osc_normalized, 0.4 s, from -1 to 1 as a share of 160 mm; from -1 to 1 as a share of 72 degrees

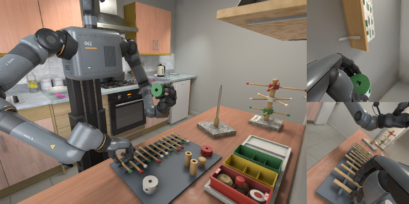R 427 -128 58, 3 19 -98, 15 97 19, 22, tips 17 28 124, 25 66 125, 6 66 125, -13 40 67. L 476 44 328, -3 -83 56, -93 -18 -32, 46, tips 17 -14 123, 26 -77 125, 6 -77 124, -14 -43 56. Base. Camera 872 -457 474, -62 72 -30, 76 65 0

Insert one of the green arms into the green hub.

[0.000, 0.000, 0.000, 0.000, 0.000, 0.000, 0.54, 0.000, 0.000, 0.000, 0.000, 0.000, 0.000, 0.000, 0.000, 0.000, 0.000, 0.000, 0.000, -0.145, 0.094, 0.211, -0.168, -0.072, 0.087, 0.35, 0.000, 0.000, 0.000, 0.000, 0.000, 0.000, 0.000, 0.000, 0.000, 0.000, 0.000, 0.000, 0.000, 0.000, 0.000]
